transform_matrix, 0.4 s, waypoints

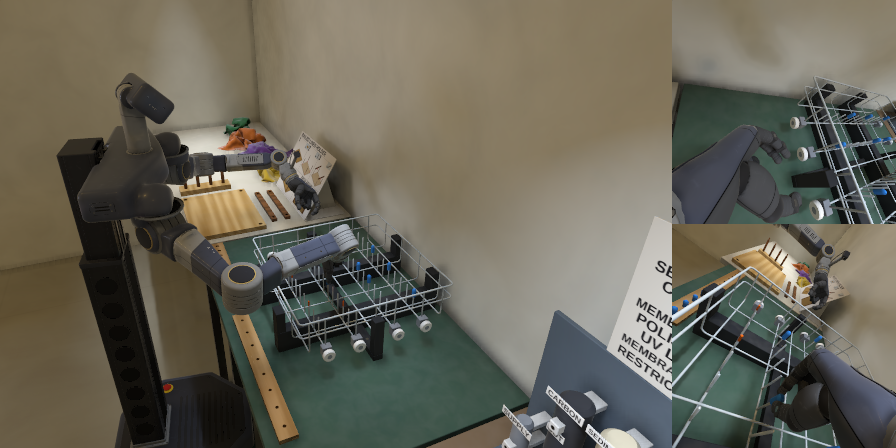R 522 -177 153, 1 7 -100, 1 100 7, 1, tips 15 35 124, 16 58 126, 7 45 63, -10 43 56, -22 42 50. L 537 251 172, -16 -87 -47, -90 -6 43, 46, tips 14 -16 124, 23 -77 125, 6 -78 125, -10 -40 66, -22 -39 59. Base. Camera 264 -1349 986, 21 85 -48, 97 -23 0
right matrix: -1.000 0.012 0.011 0.522 0.013 0.997 0.070 -0.177 -0.010 0.070 -0.997 0.153; gripper: 0.001; thumb: 0.015 0.035 0.124; index: 0.016 0.058 0.126; middle: 0.007 0.045 0.063; ring: -0.010 0.043 0.056; little: -0.022 0.042 0.050
left matrix: 0.401 -0.901 -0.164 0.537 -0.492 -0.061 -0.869 0.251 0.773 0.429 -0.468 0.172; gripper: 0.046; thumb: 0.014 -0.016 0.124; index: 0.023 -0.077 0.125; middle: 0.006 -0.078 0.125; ring: -0.010 -0.040 0.066; little: -0.022 -0.039 0.059
base: 0.000 0.000 0.000

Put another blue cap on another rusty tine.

right matrix: -1.000 0.012 0.010 0.522 0.012 0.999 0.038 -0.180 -0.010 0.038 -0.999 0.165; gripper: 0.008; thumb: 0.015 0.030 0.125; index: 0.015 0.063 0.126; ring: -0.011 0.043 0.056
left matrix: 0.401 -0.901 -0.164 0.537 -0.492 -0.061 -0.868 0.251 0.773 0.429 -0.468 0.172
